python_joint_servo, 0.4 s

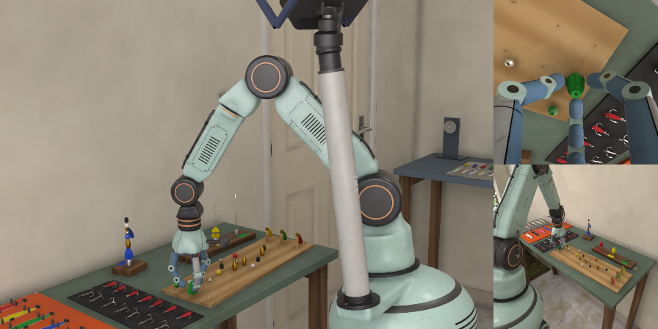R joints -27 29 113 -7 31 -58, 384 207 41, 0 0 -100, 0 100 0, 31, tips 0 -23 146, 20 11 147, -20 12 146. Torso joints 265. Base. Camera -676 1250 679, 62 -75 -22, -77 -63 -2
arm.servo_j([-0.467, 0.501, 1.969, -0.120, 0.547, -1.004])
arm.gripper.move(0.031)
arm.move_thumb(0.000, -0.023, 0.146)
arm.move_index(0.020, 0.011, 0.147)
arm.move_middle(-0.020, 0.012, 0.146)
torso.move(0.265)
base.move(0.000, 0.000, 0.000)

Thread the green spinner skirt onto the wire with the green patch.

arm.servo_j([-0.467, 0.507, 1.971, -0.122, 0.538, -1.003])
arm.gripper.move(0.019)
arm.move_thumb(0.000, -0.018, 0.146)
arm.move_index(0.014, 0.008, 0.147)
arm.move_middle(-0.016, 0.010, 0.146)
